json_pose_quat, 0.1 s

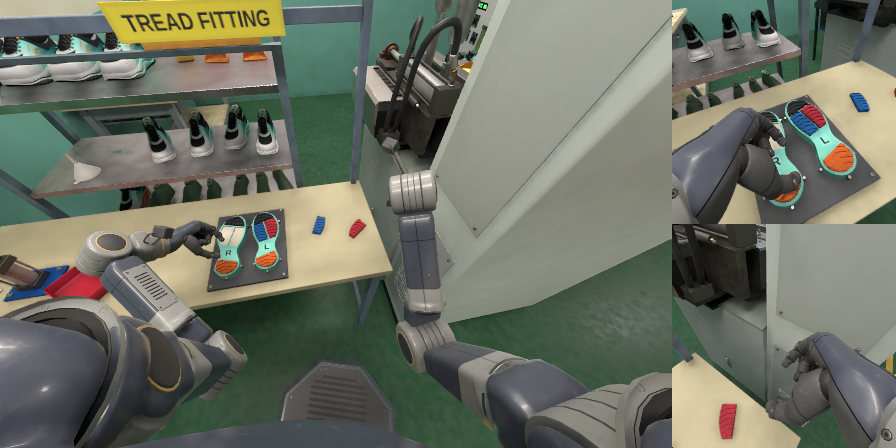R 544 -112 1075, 42 28 -86, 55 -83 -1, 32, tips 15 14 124, 15 80 126, 6 43 74, -10 40 66, -22 39 59. L 408 384 960, 10 -49 -87, -98 -21 0, 24, tips 15 -19 124, 15 -74 125, 7 -43 73, -10 -41 66, -21 -39 59. Base. Camera 107 10 1505, 61 7 -79, 12 -99 0
{"right": {"position": [0.544, -0.112, 1.075], "rotation": [0.078, -0.925, -0.279, -0.248], "gripper": 0.032, "thumb": [0.015, 0.014, 0.124], "index": [0.015, 0.080, 0.126], "middle": [0.006, 0.043, 0.074], "ring": [-0.010, 0.040, 0.066], "little": [-0.022, 0.039, 0.059]}, "left": {"position": [0.408, 0.384, 0.960], "rotation": [0.162, 0.752, -0.606, 0.200], "gripper": 0.024, "thumb": [0.015, -0.019, 0.124], "index": [0.015, -0.074, 0.125], "middle": [0.007, -0.043, 0.073], "ring": [-0.010, -0.041, 0.066], "little": [-0.021, -0.039, 0.059]}, "base": [0.000, 0.000, 0.000]}

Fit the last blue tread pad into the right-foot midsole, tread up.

{"right": {"gripper": 0.033, "little": [-0.021, 0.039, 0.059]}, "left": {"position": [0.428, 0.361, 1.003], "rotation": [0.147, 0.792, -0.553, 0.212], "gripper": 0.029, "thumb": [0.015, -0.016, 0.124], "index": [0.015, -0.077, 0.125], "middle": [0.006, -0.043, 0.075], "ring": [-0.010, -0.040, 0.065]}}
